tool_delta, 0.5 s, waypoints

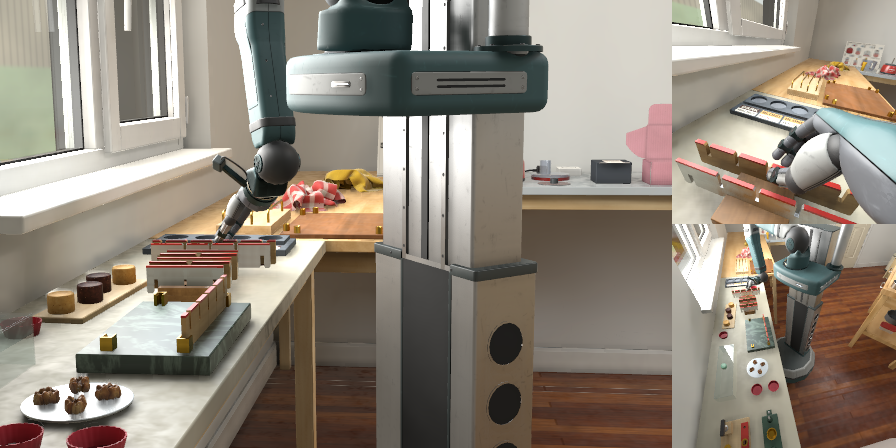R -220 287 1666, -57 81 12, 11 -7 99, 11, tips 15 34 124, 21 60 126, 4 60 126. Base. Camera 356, 0 16 99, 100 1 0

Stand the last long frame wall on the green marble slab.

R494499507500500500489t501507499i499491499m500495499 B500500500
